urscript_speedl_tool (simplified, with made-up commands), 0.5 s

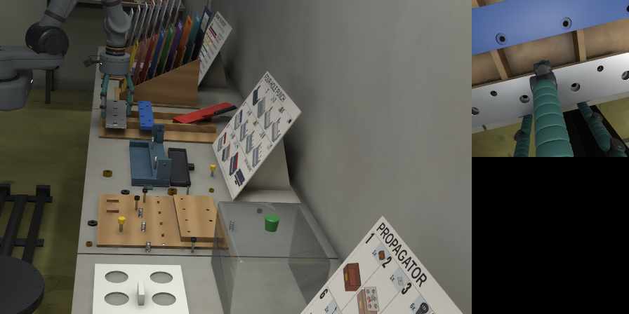R -339 705 2179, 0 100 0, 63 0 -77, 93. Base. Camera 742, 4 35 93, 99 -12 0

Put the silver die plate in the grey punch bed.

speedl(in_tool([-0.035, 0.119, -0.049, 0.01, 0.00, 0.00]), a=5)
rq_move(88)
set_base([0.000, 0.000, 0.000])
